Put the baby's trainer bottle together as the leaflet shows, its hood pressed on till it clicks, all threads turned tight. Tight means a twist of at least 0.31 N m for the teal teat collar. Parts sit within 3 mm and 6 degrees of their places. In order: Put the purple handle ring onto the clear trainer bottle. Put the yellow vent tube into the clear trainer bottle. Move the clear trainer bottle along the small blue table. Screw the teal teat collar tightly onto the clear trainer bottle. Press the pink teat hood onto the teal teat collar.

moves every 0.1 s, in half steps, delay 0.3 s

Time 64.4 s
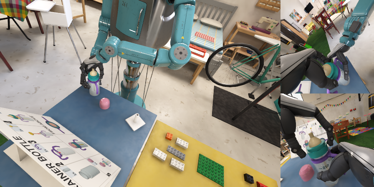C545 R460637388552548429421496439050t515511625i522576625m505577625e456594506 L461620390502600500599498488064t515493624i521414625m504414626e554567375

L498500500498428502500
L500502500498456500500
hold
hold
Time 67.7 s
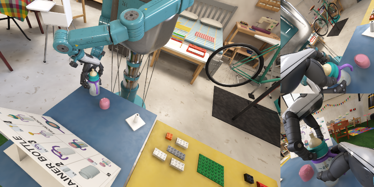C545 R460637388552548429421496439050t516511625i522576625m505577625e457594506 L461620389499600500417499444050t516486624i521421625m504421625e503549390

L500500500500504498500
hold
hold
L502500502t500469493i499520496m501512497
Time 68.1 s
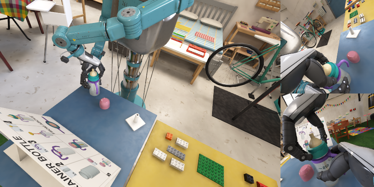C545 R460637388552548429421496439050t516511625i522576625m505577625e457594506 L461620388499600500405499470050t516486624i521421625m504421625e500549393

Lt500487498i500509499m500505499
L502500502t500501500i500499500m500499500
L502500502500496498500
L502500502500472498500t500501500i500498500m500498500
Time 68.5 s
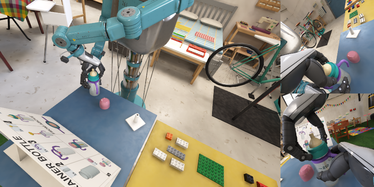C545 R460637388552548429421496439050t516511625i522576625m505577625e457594506 L461620388500600500405500470050t516486624i521421625m504421625e500549393

L502500502500446498500t500501500i500498500m500498500e509498486
L502502498500424500500t500503500i500496500m500495500
R498510502 L500500496500408500500t500506500i500494500m500494500
L500500500500400500500t500504500i500497500m500497500
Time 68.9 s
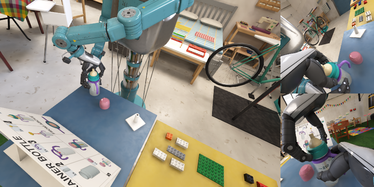C545 R460637388552547429421496439050t516511625i522576625m505577625e457594506 L461620389500600500410500457055t515489624i521419625m504419626e501549393

L502500500500398500500t500501500
L502500500500398500500e595524441
L500500498500400500500t500498500
L500500500500400502500
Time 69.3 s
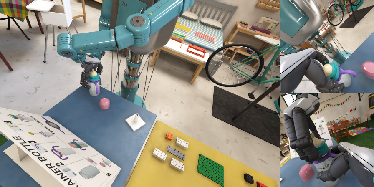C545 R460637388552548429421496439050t516511625i522576625m505577625e456594506 L461620389501600499456500410065t515494624i521414625m504414626e509551384

L500500500500398502500
L500500500500398502500e598512475
Rt497537491 L498502500500400502500
L498502502500400502500e578516496
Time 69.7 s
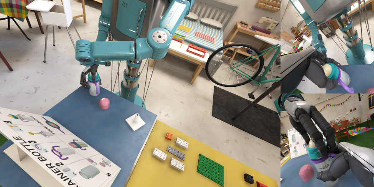C545 R460637388552548429421496439050t516511625i522576625m505577625e456594506 L461620389501600499529499404063t515493624i521414625m504414626e530556374

L498500504500400502500e569546520
L498500502500402502500
L498500498500402502500e536554540
L498498498498402502500
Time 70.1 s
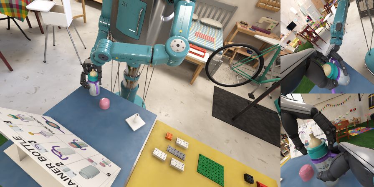C545 R460637388552548429421496439050t516511625i522576625m505577625e456594505 L461620390502600499586498449063t515493624i521414625m504414626e548559370

L498500498498402502500
L496500498496412502500
L498500498496428500500
L500500500498456500500
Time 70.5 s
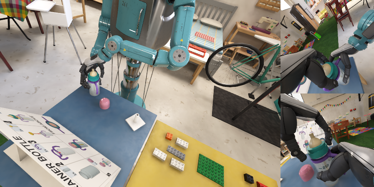C545 R460637388552548429421496439050t516511625i522576625m505577625e456594506 L461620390501600501598499519063t515493624i521414625m504414626e556571378

L500500500
hold
hold
L498502500t500498500i500502500m501502500
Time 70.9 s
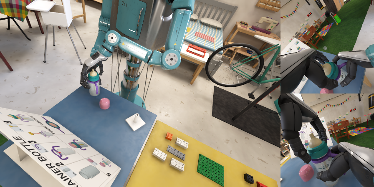C545 R460637388552548429421496439050t516511625i522576625m505577625e456594505 L461620389500600501581500559063t515493624i521414625m504414626e552579388

L498502498t500495500i500505500m501505500
Lt500495500i500505500m500505500
Lt500495500i500505500m500505500
L498502498t500496500i500505500m500501500
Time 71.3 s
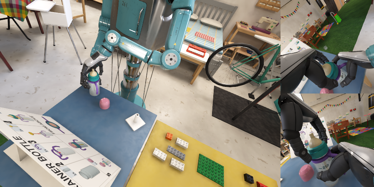C545 R460637388552548429421496439050t516511625i522576625m505577625e456594505 L460620389500600500581500559061t515492624i521416625m504415626e552580388

L498502498500504500500t500495500i500504500m500502499
L500502500500524500500t501481497i499511498m500507498
L500502500500550500500t502468493i499519496m500511497
L500502500500572500500t502465491i499522495m500512497
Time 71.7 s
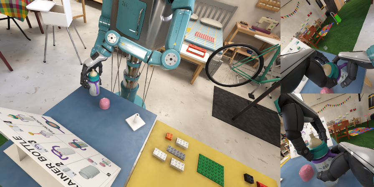C545 R460637388552548429421496439050t516511625i522576625m505577625e457594506 L460620389500600500581500559054t515488624i522420626m504419626e552580388

L502502500500588500500t502464490i499524495m501514497
L502502500502594500500
L502502498502594498500
L502502498502594498500
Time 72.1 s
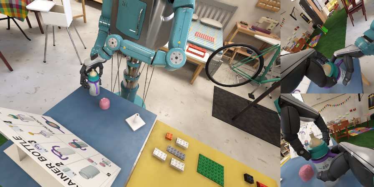C545 R460637388552548429421496439050t516511625i522576625m505577625e457594505 L460620389501600499598500522050t516486624i521421625m503420625e555575382

L500502498502594500500
L500500498502594500500
L500500498502596500500
L500500500502596500500
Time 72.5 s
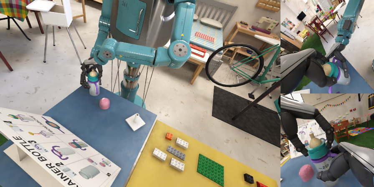C545 R460637388552548429421496439050t516511625i522576625m505577625e457594505 L461621389501600499589499454050t516485624i521421625m504420625e552563372

L500500500502594498500
L500500500502582498500
L498500502500568498500t500465490
L500500502500550500500
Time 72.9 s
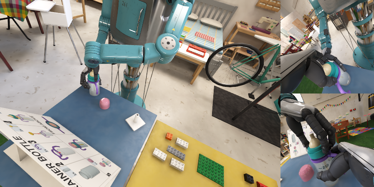C545 R460637388552548429421496439050t516511625i522576625m505577625e457594505 L461621389500600499539500408050t516485624i521421625m504420625e538559372

L500500502500538500500
L500500502500532498500
L498500502500530498500
Rt495537491m501487497 L498500500500530498500
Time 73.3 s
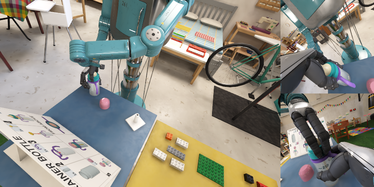C545 R460637388552548429421496439050t516511625i522576625m505577625e457594506 L461621389500600500495500400050t515485624i521421625m504420625e524556377

L500500500500530500500
L500500502500530500500
L500500502500530498500
L498500500502530498500
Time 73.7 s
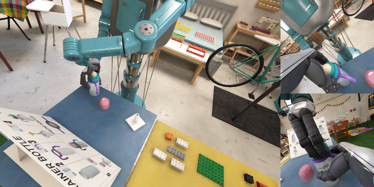C545 R460637388552548429421496439050t516511625i522576625m505577625e457594506 L461621389500600499476500403050t515486624i521421625m504420625e517554380

L498500500502532500500
L500500502500532500500
L500500502500528498500
R500500500500500500500 L500500500500500500500
